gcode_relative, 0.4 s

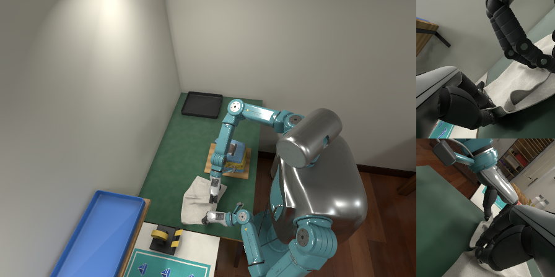R 427 -31 35, 4 20 -98, 19 96 21, 0, tips 16 44 122, 21 56 125, 4 55 123. L 460 85 24, 47 3 -88, -88 1 -47, 0, tips 14 -39 125, 21 -51 126, 4 -49 126. Base. Camera 356 466 1195, 10 -61 -78, -99 -9 -5

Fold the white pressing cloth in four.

T2 G91 G1 X-4.2 Y-0.1 Z3.9 A0.1 B0.9 C-0.8 S0.0
T2 M100 (thumb) -0.1 -0.5 -1.2
